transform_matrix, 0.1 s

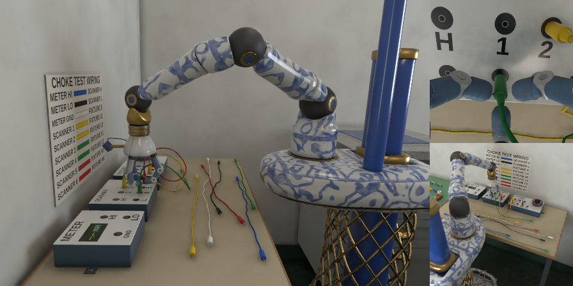R 596 88 882, 0 -2 -100, -42 -91 2, 21, tips 0 -18 133, 16 10 133, -16 9 133. Base. Camera 413 1010 1210, -3 -98 -21, -100 3 3
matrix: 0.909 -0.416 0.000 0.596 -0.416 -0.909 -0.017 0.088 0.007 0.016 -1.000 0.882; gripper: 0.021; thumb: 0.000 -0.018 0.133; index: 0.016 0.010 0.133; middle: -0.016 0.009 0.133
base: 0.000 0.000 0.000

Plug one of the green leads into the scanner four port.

matrix: 0.909 -0.416 -0.003 0.597 -0.416 -0.909 -0.017 0.088 0.005 0.017 -1.000 0.882; gripper: 0.013; thumb: 0.000 -0.013 0.133; index: 0.012 0.007 0.133; middle: -0.011 0.007 0.133
